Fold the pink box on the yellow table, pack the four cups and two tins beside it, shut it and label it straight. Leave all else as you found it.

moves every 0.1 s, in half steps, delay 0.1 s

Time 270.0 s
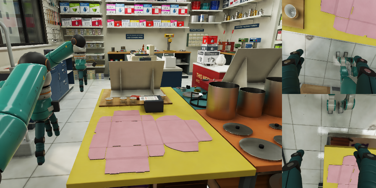C516 R430575371499600500479500598126t500425646i512574647m488574647e434550305 L419560495501600500521500402126t500575645i512426647m488426647e357536518

hold
R500496500 L500496500
R500484500e498486501 L498484501e499486498
R498470501e496472499 L497470499e497470499
R498458501e494458500 L497458499e497458497
R500450500499500498500e492452501 L500448500499500498500e498454494
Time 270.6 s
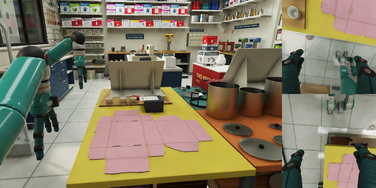C516 R429570371499600500479500598126t500425646i512574647m488574647e433547305 L419555495501600500521500402126t500575645i512426647m488426647e357533518

R500452500e494458502 L500450500e500458494
R498456501e494462500 L500458500e501462496
R499460498e493462498 L500460500502500499500e499460496
R499460498e493462498 L500460500e499458496
R500458500e493460498 L500458500e499458496
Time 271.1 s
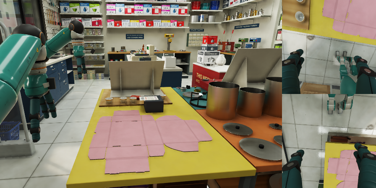C516 R429557371500600499479501598126t500425646i512574647m488574647e431535306 L419542495502600500521500402126t500575645i512426647m488426647e356521516

R500460500e493460498 L500460500e499460496
R500462500e493462498 L500462500e497462497
R500466500502500499500e493466498 L500464500e497464497
R500462500e491464499 L500462500e497462497
R500460500500500500500e490460501 L500462500e499460496
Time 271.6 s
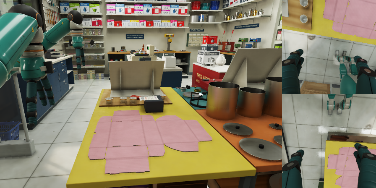C516 R429547371500600500479500598126t500425646i512574647m488574647e429524305 L419531495502600500521500402126t500575645i512426647m488426647e356510515

R501468502e489462500 L500470500e499464496
R503482501e490472497 L503482501499500503500e497470499
R503498501499500503500e495488498 L504498501e502486499
Re497498499 L504504501e502498499
Le502502499
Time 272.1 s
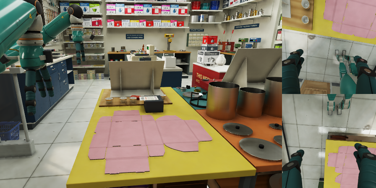C516 R430542371499600499479500598126t500425646i512574647m488574647e427515305 L419526495500600499521499402126t500575645i512426647m488426647e355501514

hold
hold
hold
B500502499
B499507498
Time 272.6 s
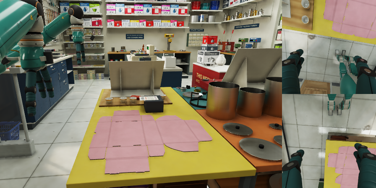C516 R430541371499600499479500598126t500425646i512574647m488574647e427516305 L420526495501600500521499402126t500575645i512426647m488426647e355502514

B498513496
B497518494
R499498503 B496522492
B495526491
B494529490
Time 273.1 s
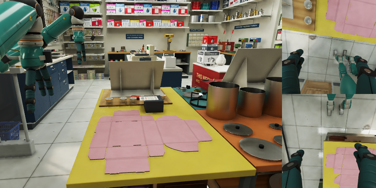C516 R426541377499600499481500598126t500425646i512574647m488574647e423516310 L419526501501600500519500402126t500575645i512426647m488426647e355502521

B494532490
B494534489
B494536488
B494536488
B494535488
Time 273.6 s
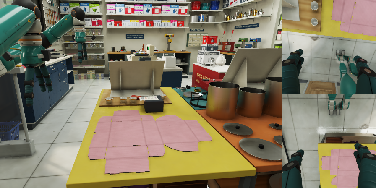C516 R418541390499600499485500599126t500425646i512574647m488574647e412516323 L416526514501600500515499401126t500575645i512426647m488426647e354502536

B495534488
B495532489
B495529490
B495526491
B496522493
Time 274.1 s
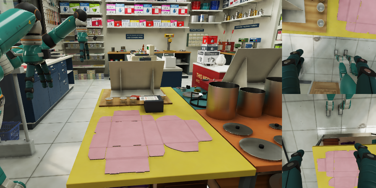C516 R412541403499600499489501599126t500425646i512574647m488574647e403516336 L415526527501600499511499401126t500575645i512426647m488426647e353502552

B497517495
B498512496
B499507497
hold
hold
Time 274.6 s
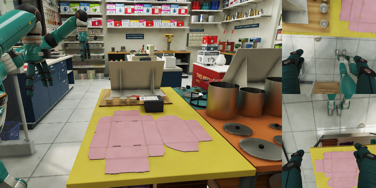C516 R409541408499600499491501600126t500425646i512574647m488574647e399516343 L415526532501600499509499400126t500575645i512426647m488426647e353502559

hold
hold
hold
hold
hold
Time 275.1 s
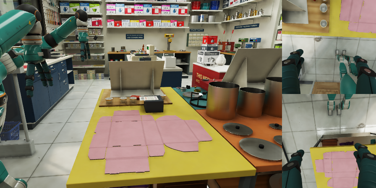C516 R410541408499600499491500600126t500425646i512574647m488574647e399516343 L415526532501600499509499400126t500575645i512426647m488426647e353502559

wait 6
R505502502501500497500
R510504505
R517508505502502495500
R524510506504502492500
R531512508504502488500e496496495
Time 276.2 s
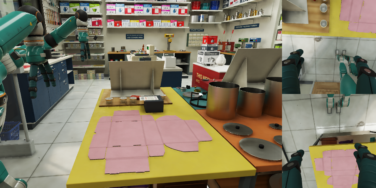C516 R413542409502600501492499600126t500425646i512574647m488574647e399517343 L415526532501600499509499400126t500575645i512426647m488426647e353502559

R538514510505502485500
R544514510507502483500
R553518511506502481500e501508496
R559516511505502477500e498500494
R564514507506500475500e498504494
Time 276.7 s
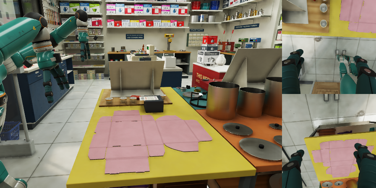C516 R425547412518598505493496600126t500425646i512574647m488574647e398517342 L415526532501600500509499400126t500575645i512426647m488426647e353502559

R570512505504498471500e494500489
R577516502501496468500e497506491
R583508500500494464500e497506492
R586510497499494460500e497510491
R589502494495490457500e494504489
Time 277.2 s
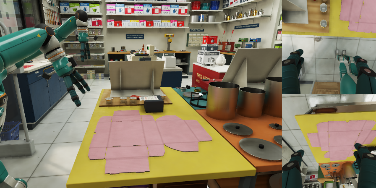C516 R447550413545589508488497599126t500425646i512574647m488574647e398519340 L415526532501600500509499400126t500575645i512426647m488426647e354502559

R588500490491486457500e497510491
R587496488488484453500e496510489
R585490489483482451500e497510491
R577482489478478450500e493506487
R569484492472474451500e493508486
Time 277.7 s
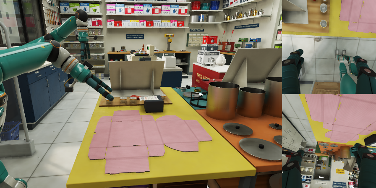C516 R472548410577563508476517596126t500425646i512574647m488574647e397521338 L415526532501600499509499400126t500575645i512426647m488426647e353502559

R562484495467472450500e493508486
R552486498463470450500
R542488504457466450500
R529494511451464452500e493510486
R517504517448462455500e493506487
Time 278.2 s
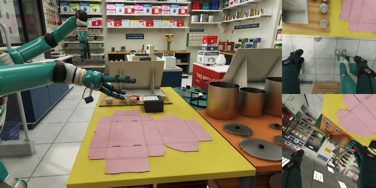C516 R487544410594527519468562572126t500425646i512574647m488574647e395524334 L415526532501600500509499400126t500575645i512426647m488426647e353502559

R506510528446458456500e493510487
R497516539447454457500e494512489
R489518557450450462500e499512498
R480516575459446468500e507514508
R476510583471446478500e512514517
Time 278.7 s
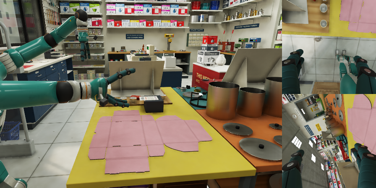C516 R486547422585508552480596519126t500425646i512574647m488574647e394526332 L415526532501600500509499400126t500575645i512426647m488426647e353502559

R475508579479448488500e514512521
R473508573479450495500
R473522561477456500500
R473530548475460502500
R474540535472464504500e513516525
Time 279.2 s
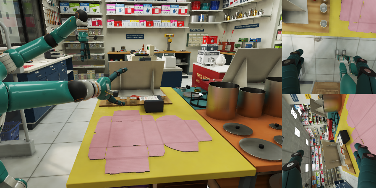C516 R478552443554518582485598488126t500425646i512574647m488574647e398529338 L415526532501600500509499400126t500575645i512426647m488426647e353502559

R476548523467468508500e513518525
R482556509464472511500e515514529
R484560497464476511500e511510526
R486560486462480512500e509508526
R489566476460484512500e509508526
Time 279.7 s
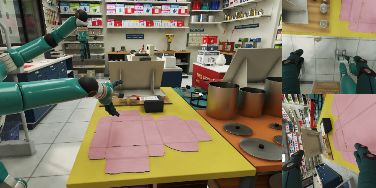C516 R472567446528549583485587453126t500425646i512574647m488574647e402533346 L415526532501600500509499400126t500575645i512426647m488426647e354502559

R493560469457486509500e509504526
R495560462453486506500e510504528
R498552454450488503500e510498528
R501548449446488498500e509494531
R506542445447486495500e509492531
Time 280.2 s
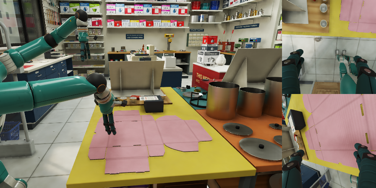C516 R470584434514582556488557419126t500425646i512574647m488574647e404534353 L415526532501600500509499400126t500575645i512426647m488426647e354502559

R510528443447486494500e507488531
R511522441447488494500e507490531
R513506442453490493500e506486528
R510502445456492495500e505490526
R512494451460494495500e504490524
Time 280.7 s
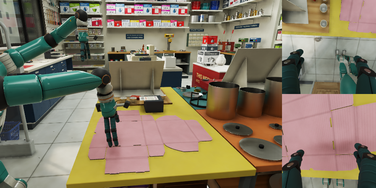C516 R473590416515598514501514401126t500425646i512574647m488574647e406532361 L415526532501600500509499400126t500575645i512426647m488426647e353502559

R510490458464496496500e504490522
R509488461469498496500e502492518
R508486468473500497500e502492516
R505488473478500497500e500494513
R503490480482500498500e501496510
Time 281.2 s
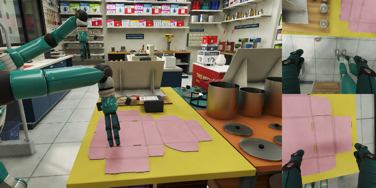C516 R475587405518597485504484401126t500425646i512574647m488574647e407529366 L415526532501600500509499400126t500575645i512426647m488426647e354502559

R503490486489500500500
R501498491494500500500
hold
hold
hold
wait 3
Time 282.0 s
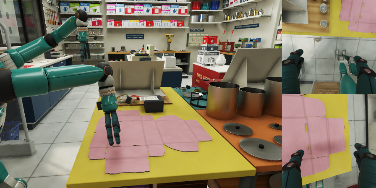C516 R476586402519596477504476403126t500425646i512574647m488574647e408528368 L415526532501600500509499400126t500575645i512426647m488426647e354502559

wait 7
Rt500502500i500498500m500498500 L529532485503500497500t500497500i500503500m500503500e512494492
R501500502t500511500i500489500m500489500 L558562471505500496500t500489500i500511500m500511500e528502484
Rt500512500i500488500m500488500 L568572465506500494500t500488500i500512500m500512500
Rt500511500i500489500m500489500 L568574465506500494500t500489500i500511500m500511500
Rt500508499i500490499m500490499 L566572466506500494500t500497501i500501500m500501500
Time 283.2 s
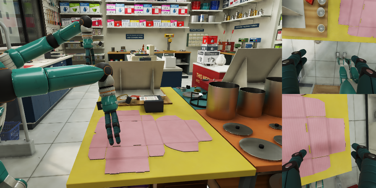C516 R476586402519596477504476403113t500434646i512564647m488564647e407528368 L425537527503600503509502400113t500566646i512435647m488435647e359503556

Rt500506500i500489500m500489500 L566572466506500494500t500492502i500507501m500507501
Rt500505500i500489500m500489500 L566572466506500494500t500501500i500503500m500503500
R500500500t500506500i500488499m500488499 L566572466506500492500t500500499
Rt500507500i500489496m500489496 L566572466506500492500t500500498
Rt500508500i500488491m500488491 L566572466506500494500t500491500i500506500m500506500
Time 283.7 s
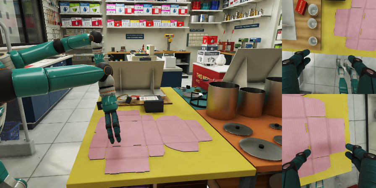C516 R476585402519596477504476403088t500444646i512549647m488549647e408528368 L444557517509599508510508401101t500561647i512443647m488443647e373511547

Rt500509500i500487485m500487485 L566570466506500494500t500498500i500499500m500499500
Rt500509496i500496493m500496493 L566572466506500494500t500501500
Rt500509493i500497493m500497493 L568572465506502492500
Rt500509490i500499497m500499497 L563568467506502492500
Rt500508490i500498496 L538540480
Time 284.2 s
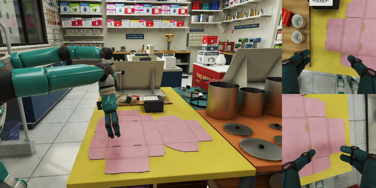C516 R476585402519596477504476403060t500457643i512534634m488534634e408528368 L462577508514598514510513401099t500559646i512442647m488442647e387521532

Rt500504494m500499498
Rt500502495
Rt500502496
Rt500501501i500498499m500498499 L500500500
Rt500500501i500500501m500500501
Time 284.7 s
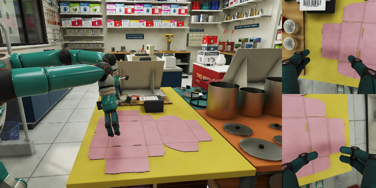C516 R476585402519596477504476403050t500465631i512532630m488532631e407528368 L467582505516597515510514401100t500559646i512442647m488442647e389524527

R492516494t500501499i500500501m500500501 L492514496
R478542487m500501500 L480538490
R471560478 L472556487500498500500
R470564475t500500499 L469560485
R474558480500502500500 L475554490
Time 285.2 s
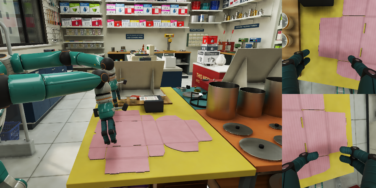C516 R472593399519596477504476403048t500467630i512532631m488532631e407532362 L464589504516597515510514402100t500559646i512442647m488442647e388527530

R483548487 L485542495
R492538494 L495532498
R497532497 L499528498
R500524500 L499520498
L498516501501500502500
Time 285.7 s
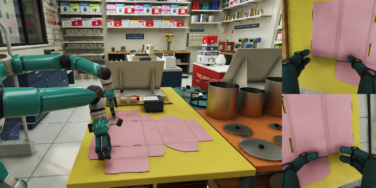C516 R468606396519596477503476403048t500467630i512532631m488532630e405538357 L460600502516597515511513401100t500559646i512442647m488442647e388531532

hold
hold
hold
Rt500498502 L498512501
L498510501t500502500
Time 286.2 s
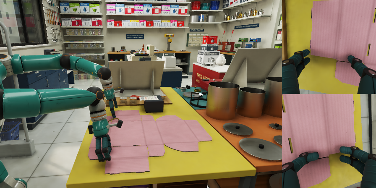C516 R468607396519596478503477403047t500468628i512532631m488532630e405538357 L460600502517598513511511401099t500558646i512442647m488442647e387532532

R499504498 L497508499
Rt500497502 L497506499
Rt500497502
hold
R500504500
Rt500497502 L499506498t500502499
R491504499 L490506497
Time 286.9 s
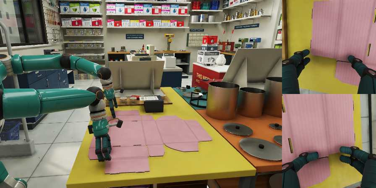C516 R468607396519596478503477403048t500467629i512532631m488532630e405538357 L460600502516598514511512401100t500559646i512442647m488442647e387532532

R478506497 L475506496
R466506495498498501500t500497502 L463506496
R461508493 L459508498503500501500
R462508494 L461510497t500500501
R462510494 L461510497t500499501
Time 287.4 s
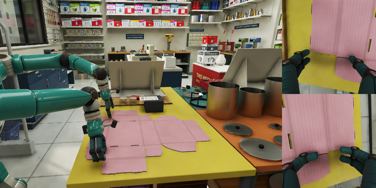C516 R462606396519596478503477403049t500467630i512532631m488532630e404537352 L453600501517598515512513401102t500561644i512442647m488442647e385531537

R462510494 L458510496
R461510493 L458512496503500503500t500498501
R463512492497498503500 L459512498
R462512494t500498502 L456512497t500498501
R461512493 L459512498
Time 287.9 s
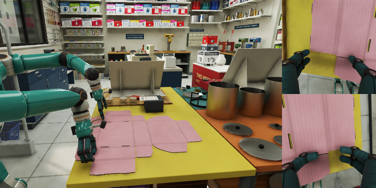C516 R452607395520596478504477403048t500467629i512532631m488532630e402537346 L443600500517598514513512401102t500561645i512442647m488442647e381529543

R461512493 L459512498t500497501
R461512493 L459512498506500504500
R459512493496498501500t500498502 L457512498
R468512494 L466512499t500497501
R483512495 L481514500
